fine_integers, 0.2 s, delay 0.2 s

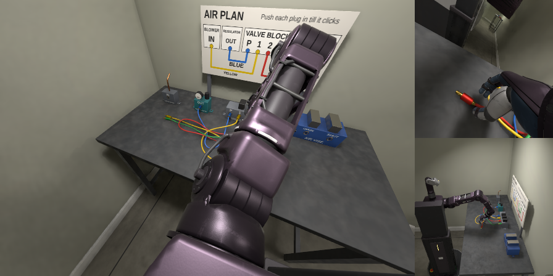R 38 -484 40, -12 3 -99, 35 94 -2, 29, tips 13 18 104, 20 60 105, 5 60 105, -8 34 55, -18 33 50. Base. Head -71 48. Camera 74 -78 532, 22 -63 -74, -95 -32 0
3751,-48390,4030,-5388,-29684,-73,2915,1262,1839,10446,2013,6014,10516,517,6014,10518,-831,3392,5525,-1766,3286,4972,0,0,0,-12406,8346

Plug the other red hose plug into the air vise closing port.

2804,-47830,1795,-5145,-29746,-75,2904,1267,1796,10406,2015,6009,10518,509,6048,10501,-826,3389,5440,-1783,3288,4959,2,1,-3,-12403,8346
